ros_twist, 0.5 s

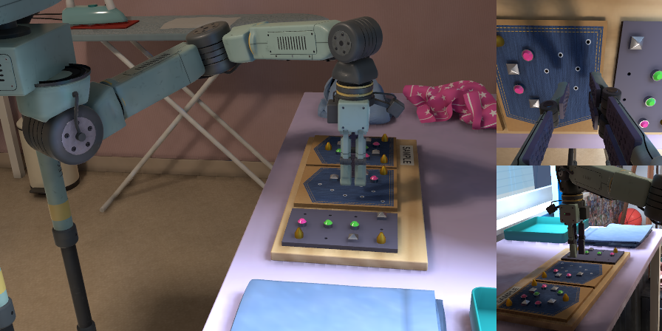R 748 72 78, 0 0 -100, -3 -100 0, 25. Camera 761 -970 556, -18 90 -40, 98 17 -6

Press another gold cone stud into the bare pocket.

twist: {linear: {x: -0.110, y: -0.194, z: 0.000}, angular: {x: 0.00, y: 0.00, z: 0.00}}
gripper: {position: 0.025}
